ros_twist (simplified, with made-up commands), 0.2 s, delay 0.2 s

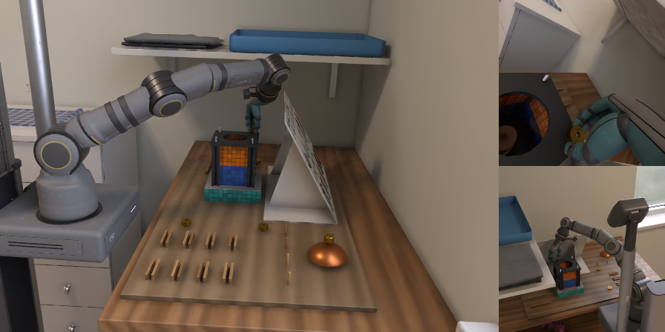R 479 337 996, 0 0 -100, -42 91 0, 20, tips 13 22 104, 20 55 106, 6 55 106. Base. Camera 551 -955 1344, -6 94 -34, 100 7 3

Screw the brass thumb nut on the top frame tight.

twist: {linear: {x: 0.002, y: 0.000, z: 0.001}, angular: {x: 0.00, y: 0.00, z: -0.81}}
gripper: {position: 0.004}
thumb: {thumb_x: 0.000, thumb_y: 0.000, thumb_z: 0.000}
index: {index_x: -0.001, index_y: -0.005, index_z: 0.000}
middle: {middle_x: 0.000, middle_y: 0.000, middle_z: 0.000}
cmd_vel: {linear: {x: 0.000, y: 0.000}, angular: {z: 0.00}}
